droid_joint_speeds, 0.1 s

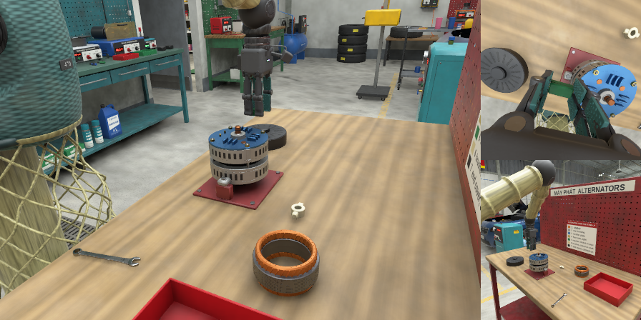R joints 125 24 41 99 -58 -58 73, 761 -104 179, -1 -1 -100, -36 -93 1, 39. Torso joints 701. Camera 803 -954 424, -10 90 -42, 100 9 -4

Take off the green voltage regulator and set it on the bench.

[-0.32, -0.23, 0.02, -0.34, -0.02, 0.10, -0.02, 0.78, -0.006]
